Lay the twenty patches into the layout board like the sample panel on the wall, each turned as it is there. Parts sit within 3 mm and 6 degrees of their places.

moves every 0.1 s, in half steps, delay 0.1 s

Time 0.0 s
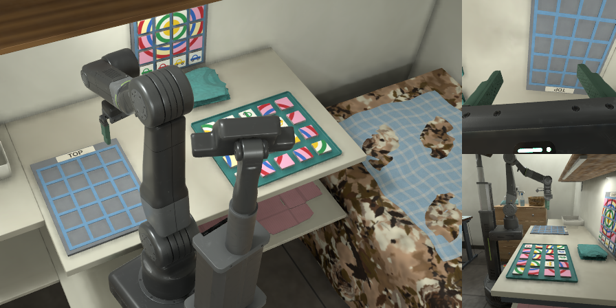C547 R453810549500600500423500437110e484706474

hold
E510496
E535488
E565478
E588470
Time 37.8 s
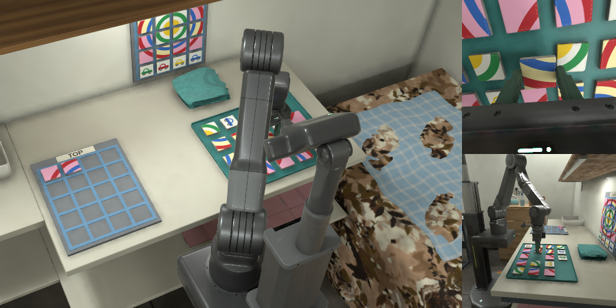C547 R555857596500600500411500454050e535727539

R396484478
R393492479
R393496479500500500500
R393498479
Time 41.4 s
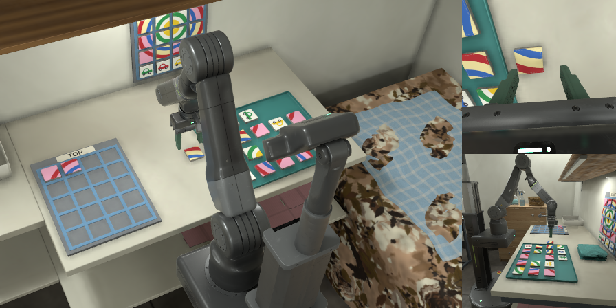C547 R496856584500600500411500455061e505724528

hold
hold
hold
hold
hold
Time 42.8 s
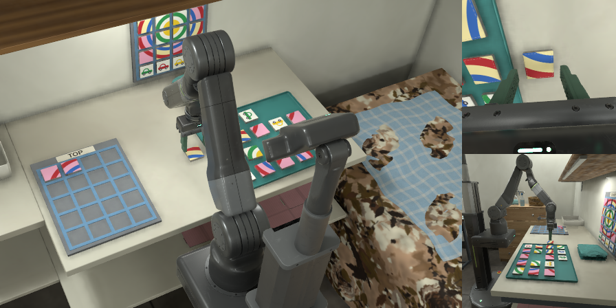C547 R499860585499600500411499455059e506725531

R501528498
R501526498
R501522498
R501514498
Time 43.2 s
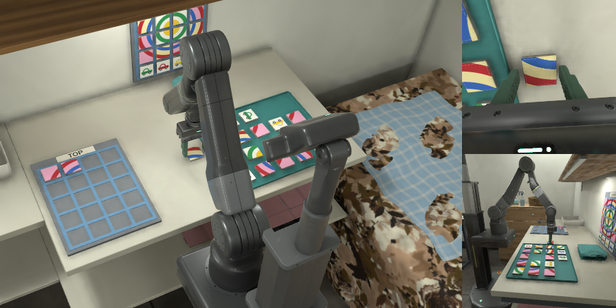C547 R499866585499600500411499455058e504729536

R501506498
hold
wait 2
R498498499500500500497
hold
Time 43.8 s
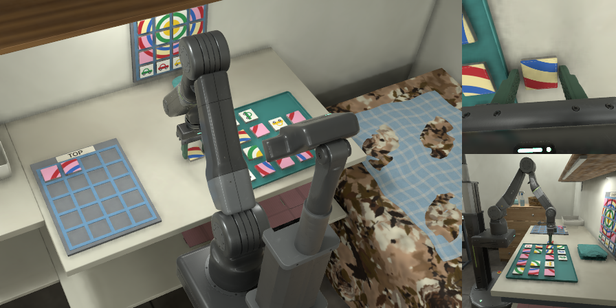C547 R499868585499600500411499455058e503730537

hold
hold
R501500498500500500497
hold
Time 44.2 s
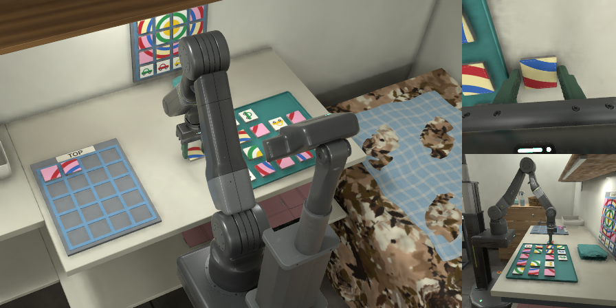C547 R499868585499600500411499455055e503730537

R501498498500500500497
hold
R501498498500500500497
hold
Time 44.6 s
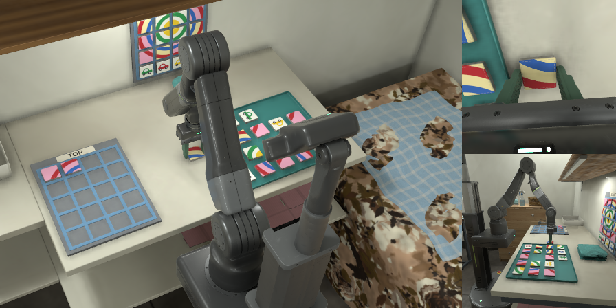C547 R499868585499600500411499455050e503730537

R501492498
R501476498
R488456497
R468440494
R442440486
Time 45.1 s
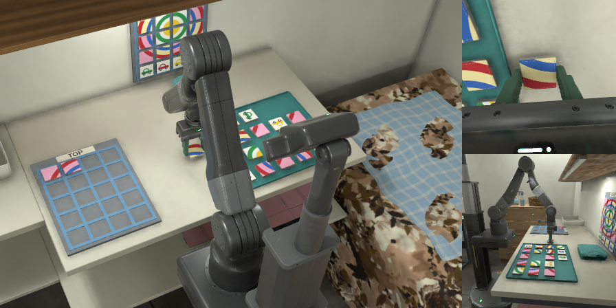C547 R499863585499600500411499455050e504727534

R420454482
R406472480
R399484479
R399492479
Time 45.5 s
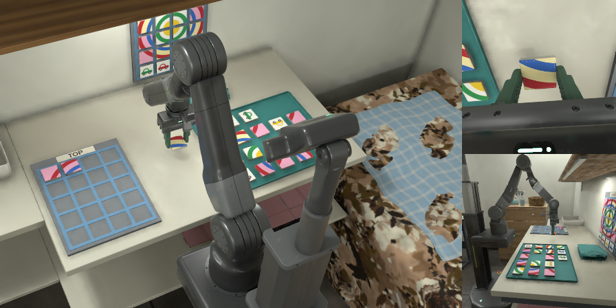C547 R483853582500600500411500455050e499724525

R399498479
R399500479500498500500
R397498479
R397498479
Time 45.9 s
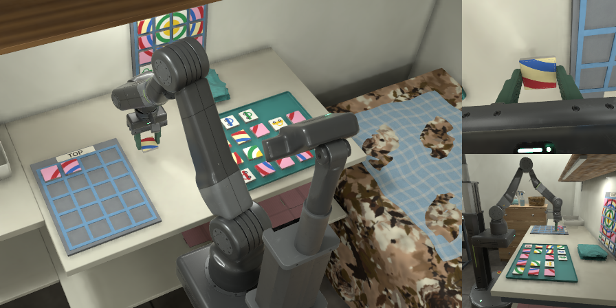C547 R461853578500600500411500454050e489726522

R399500479
R401504480501498503500
R401510480
R407518481
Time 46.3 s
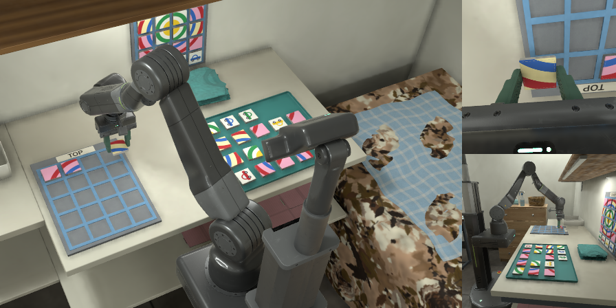C547 R439853574500600500411500454050e478730519

R422528483
R446532488
R472530494499500502500
R490520498
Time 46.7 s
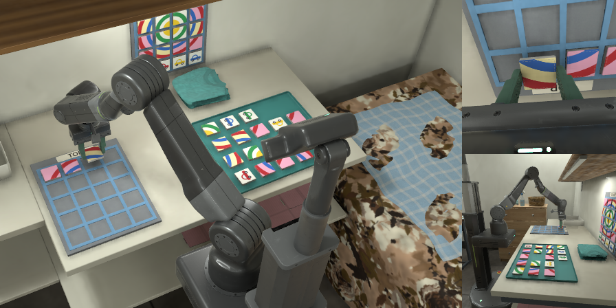C547 R422859570500600500412500453050e468738519

R500508500
hold
hold
hold
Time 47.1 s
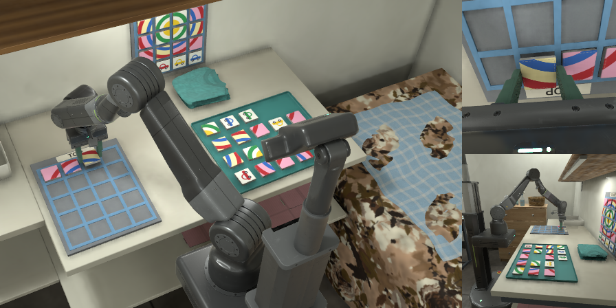C547 R420862570499600500412499453050e466740519

hold
R504498500
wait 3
R500504500
R500510500
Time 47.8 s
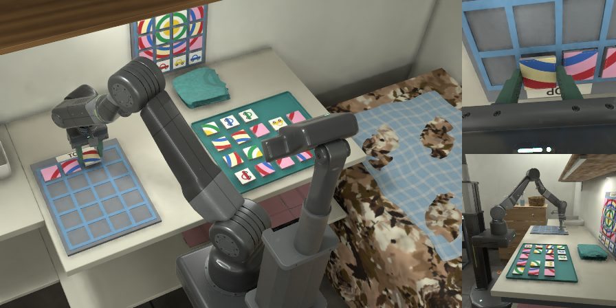C547 R420862570499600500412499453050e466740519

R503514499
R503512499
R503510499
R500506500
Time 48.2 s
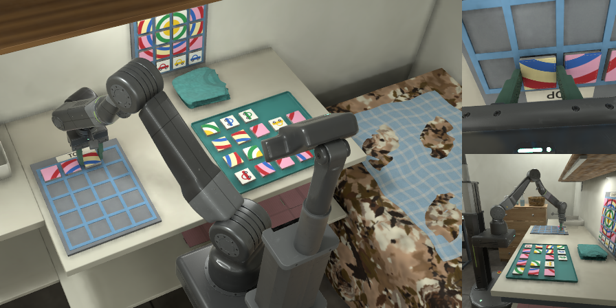C547 R420864570499600500412499453050e465741520

hold
R503500499
hold
R503498499
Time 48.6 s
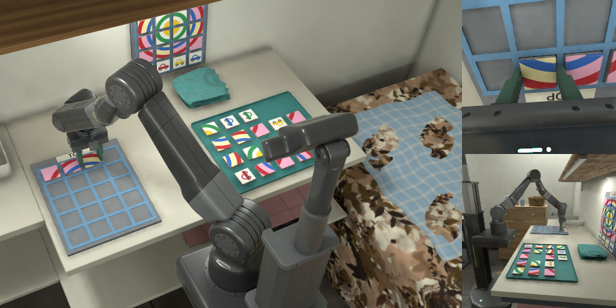C547 R420865570499600500412499453050e465742520

R502498501500498500503
hold
R503498499500500500500
hold
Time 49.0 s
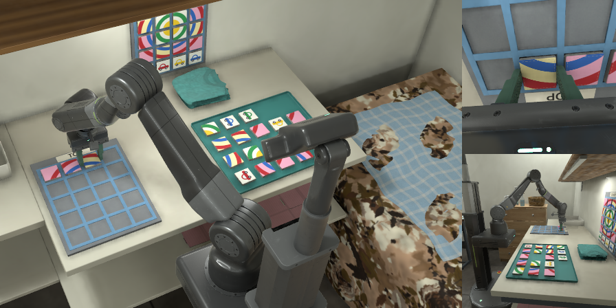C547 R420865570499600500412500452050e465742521

hold
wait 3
R503480499
R508462502
R532444511500504500500
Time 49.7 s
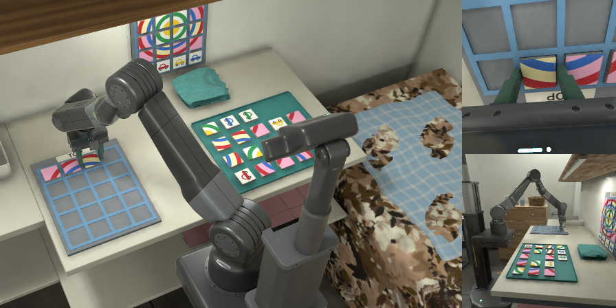C547 R420865570500600500412500453053e465741520

R562440518500510500500
R587452527500516500500
R600472531500522500500
R607488535500530500500
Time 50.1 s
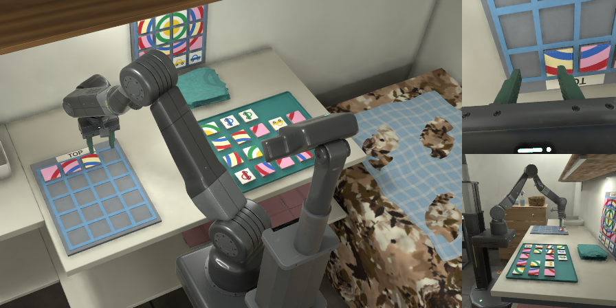C547 R432853574499600500409500459053e475733519

R607494535500536500500
R608496533500540500500
R608498533501540498500
R610500534501540498500
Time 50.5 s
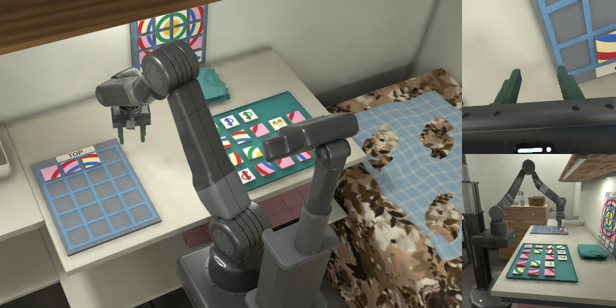C547 R454852582499600500401499483053e487728523

R607498535500540500500
R607498535500540500500
R608498533501540498500
R608500533501540498500
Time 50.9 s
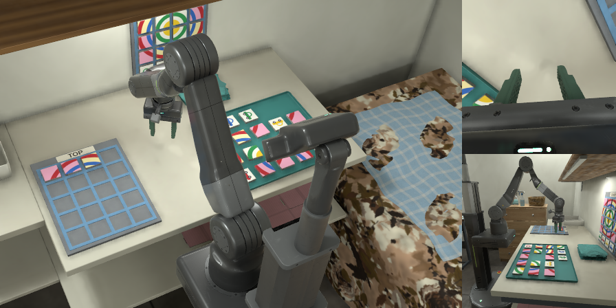C547 R474851588499600500400499509053e497726528

R607498535500540500500
R607498535500540500500
R606498534501540498500
R606500532501540498500
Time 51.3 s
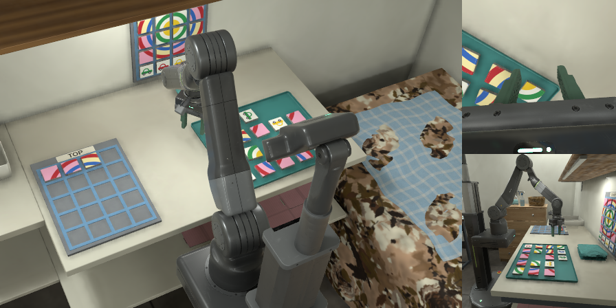C547 R500852597499600500409499542053e508726533

R606500532501540498500
R606500532500540500500
R606500534500540500500
R606504534501536498500
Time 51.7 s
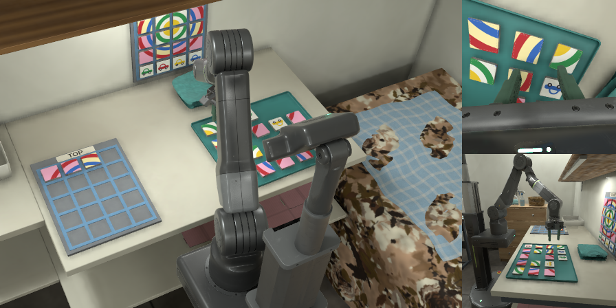C547 R523852604499600500425499567053e519727539

R604510533499532497500
R595520529500524500500
R579530524500516500500
R550534515501510498500
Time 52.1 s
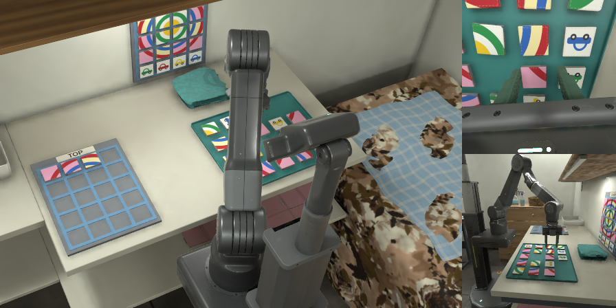C547 R545854611499600500443500582053e530732546

R523530507
R506516501
R501504498
hold
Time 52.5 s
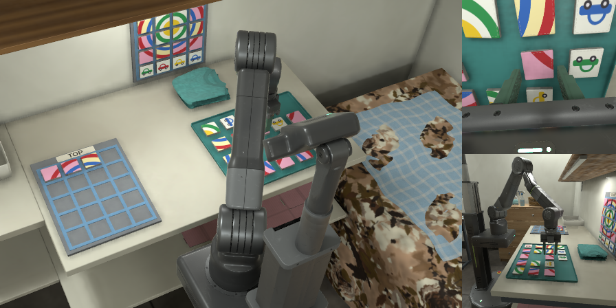C547 R552861614500600500447500585053e534737551

hold
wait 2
R497498496
R495498496
hold
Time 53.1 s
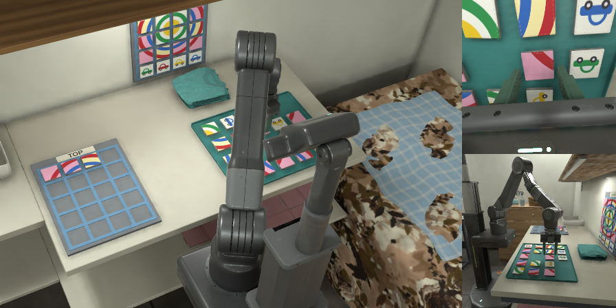C547 R552861614500600500447500585053e534737551

hold
hold
R499506497500500500505
R500514496
R500520496
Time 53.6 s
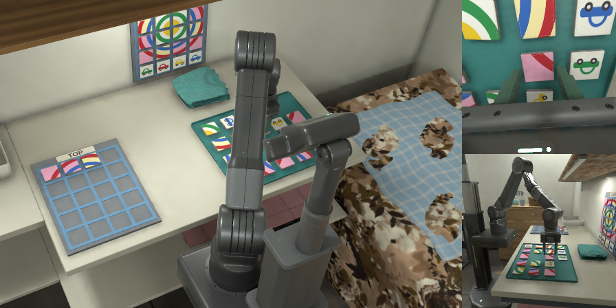C547 R552861614500600500447500585053e534737551

R499520497
R499516497
R499510497
R501506498
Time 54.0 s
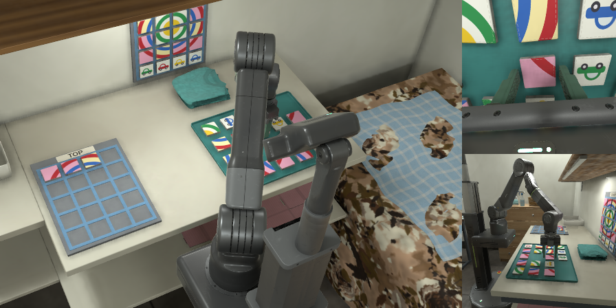C547 R552866613500600500447500585058e534739553

hold
hold
hold
R499498497500500500497
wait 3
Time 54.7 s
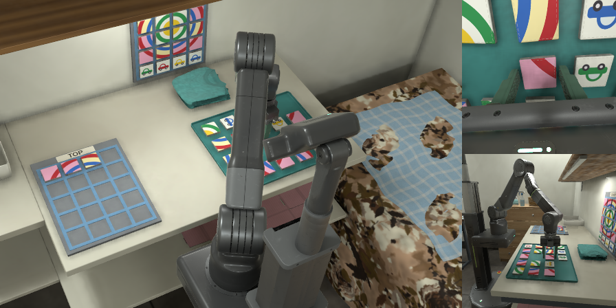C547 R552867613500600500447500585058e534740553

R499498497502500501497
hold
R499496497500500500497
hold
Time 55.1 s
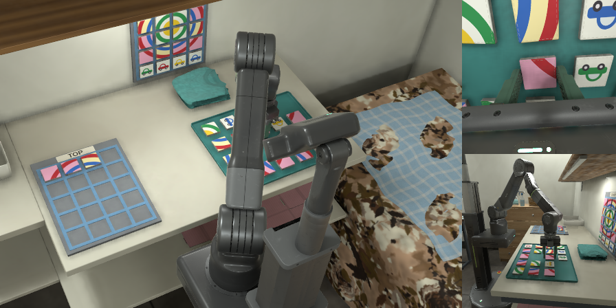C547 R552867613500600500447500585052e534739553

R498498499500500500497
hold
R499490497
R499472497
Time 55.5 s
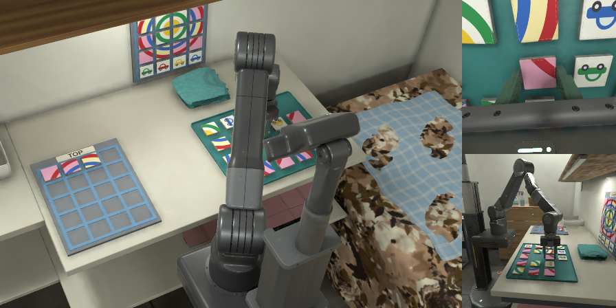C547 R552866613500600500447500585050e534739553

R484454492501498498500
R456440486500494500500
R429444478500486500500
R410460471500476500500
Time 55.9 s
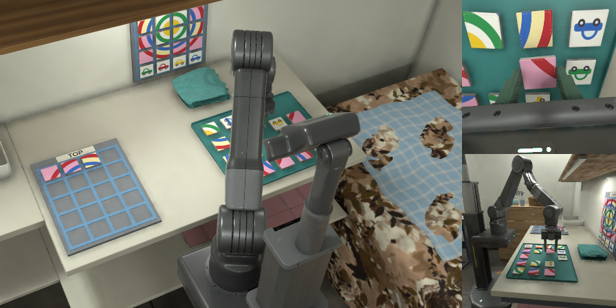C547 R546856612500600500444500583050e531734548

R399478466500468500500
R394490466500462500500
R394496466500458500500
R394498466500456500500
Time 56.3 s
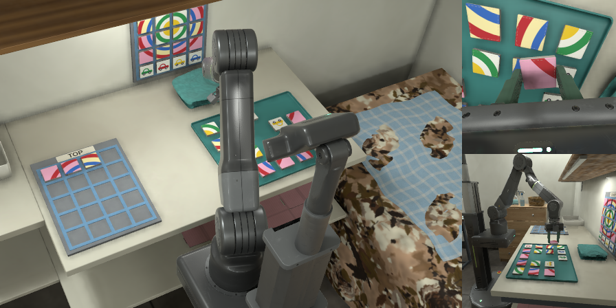C547 R524853605501600500425500567050e521729540

R394498466499456502500
R394498466499456502500
R394498466500456500500
R394498466500456500500
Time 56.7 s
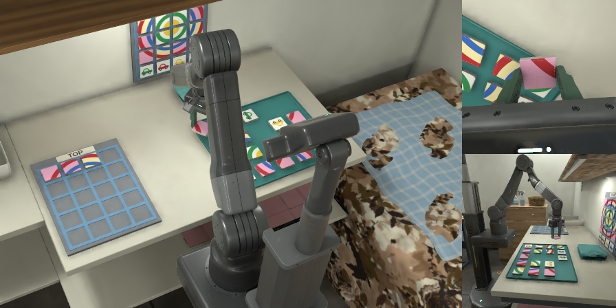C547 R505852599500600500410500543050e510727535

R394498466499458502500
R396498467499458502500
R396500467500456500500
R394500466500456500500
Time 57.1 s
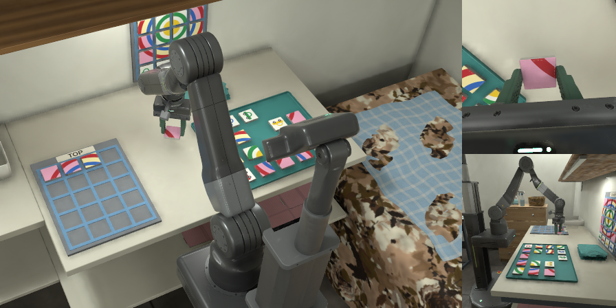C547 R479852591501600500400501508050e499727530

R394498466499456502500
R396498467499456502500
R396502467499458502500
R396508467500462500500
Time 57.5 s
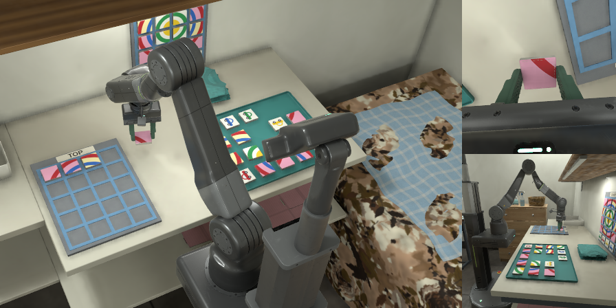C547 R456852584501600500403501475050e488729526

R403516470502468501500
R415528474501476503500
R439534480499484502500
R466534488
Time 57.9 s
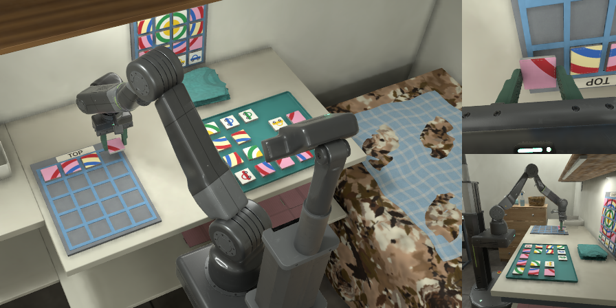C547 R438856579500600501410501456050e476734523

R489522495
R499510497
hold
hold
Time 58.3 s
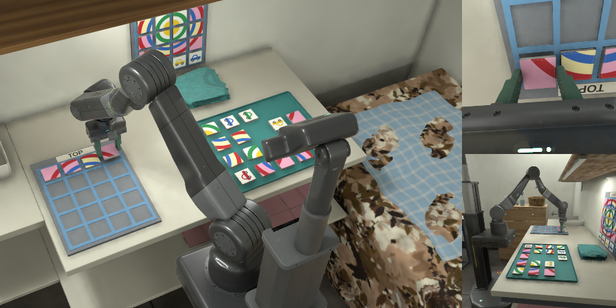C547 R433862577500600500412500453050e472738524

hold
hold
hold
R506498501
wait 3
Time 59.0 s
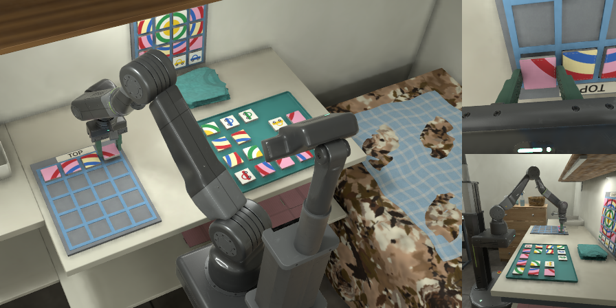C547 R434862578500600500412500453050e472738524

R501504498
R501510498
R503512499
R502512501
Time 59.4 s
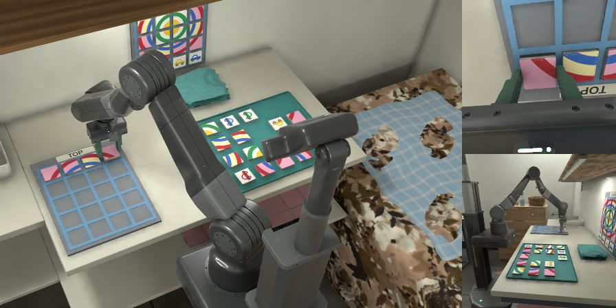C547 R434863577500600500412500453050e472738524

R502510501
R501508498
hold
hold
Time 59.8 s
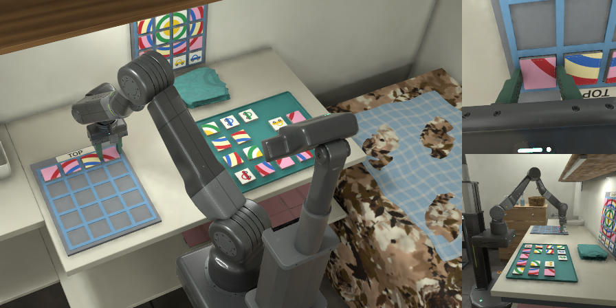C547 R434865578500600500412500453050e471740525

hold
R503498499500500500503
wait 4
R500500500
hold
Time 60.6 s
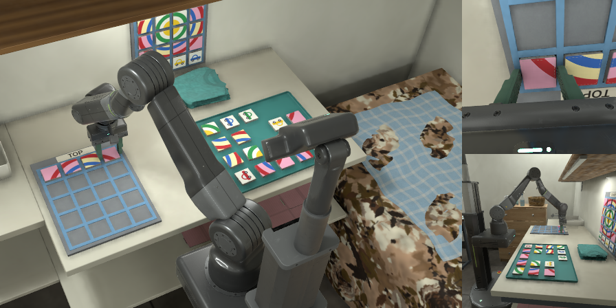C547 R434865577500600500412500453053e471740525

hold
hold
R503482499
R506464501
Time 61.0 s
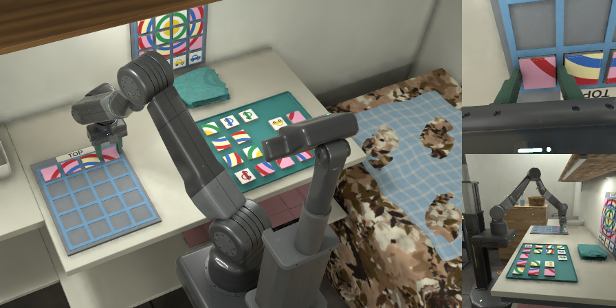C547 R434865578500600500412500453053e471740525

R528448506500504500500
R554442512500510500500
R579452519500522500500
R595468524500532500500
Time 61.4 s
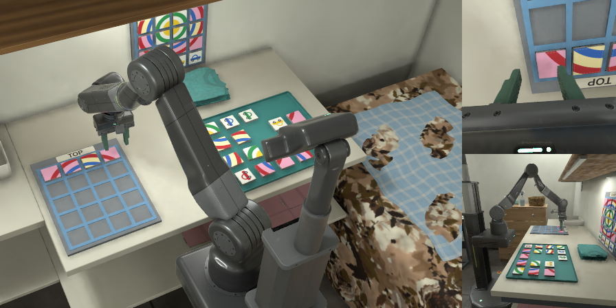C547 R441855580500600500409500458053e477734523

R603484526500540500500
R604492527500544500500
R604496527500548500500
R603498526500548500500
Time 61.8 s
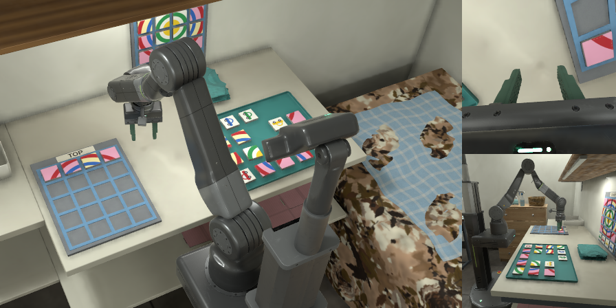C547 R463852585500600500401500487053e489728525

R603498526500548500500
R603498526501548498500
R603500526501548498500
R603500526500546500500
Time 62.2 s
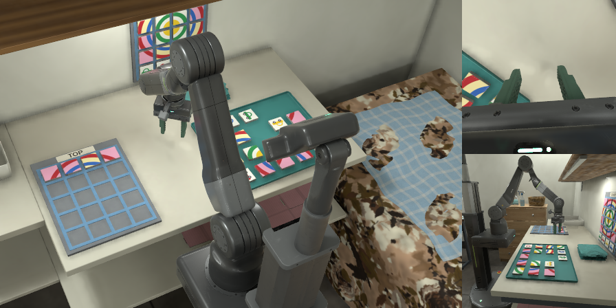C547 R485852591500600500403500523053e499726529

R603498526500546500500
R603498526501548498500
R603500526501548498500
R603502526501546498500
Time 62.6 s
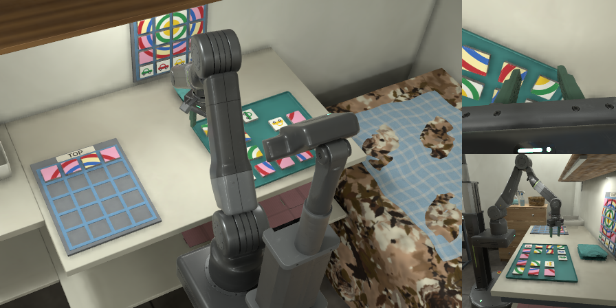C547 R504852596500600500414500552053e510725533

R603506526500544500500
R599512524500542500500
R587522521501534498500
R571530518501524498500
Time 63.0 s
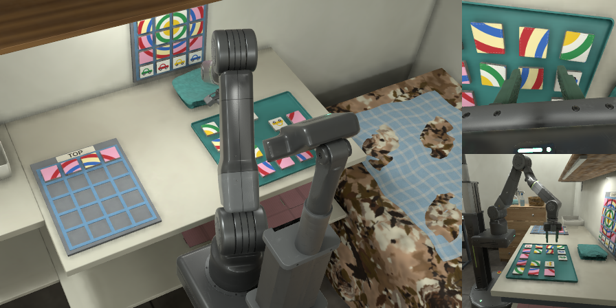C547 R528854603499600500439500579053e520727539

R544532510501512498500
R521528503
R505516498
R499504497500500500500
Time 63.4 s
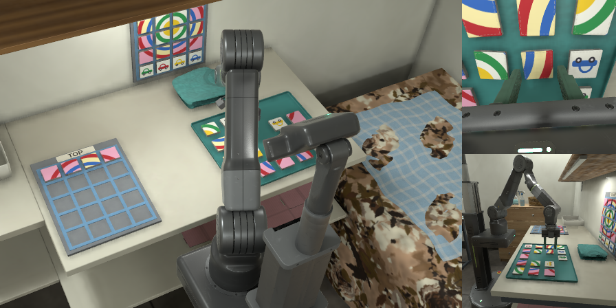C547 R537860605500600500445500584053e525732545

hold
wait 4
R497498496
hold
hold
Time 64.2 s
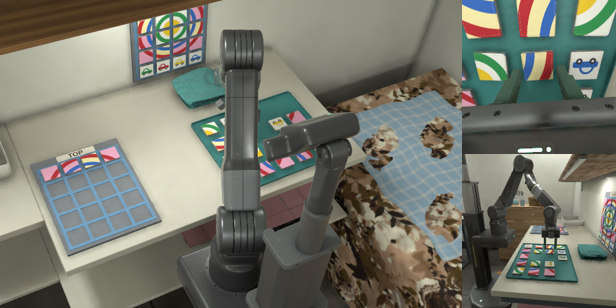C547 R536861605500600500445500584053e525732545

hold
R500506496500502500505
R500514496500504500500
R500522496
R499522497
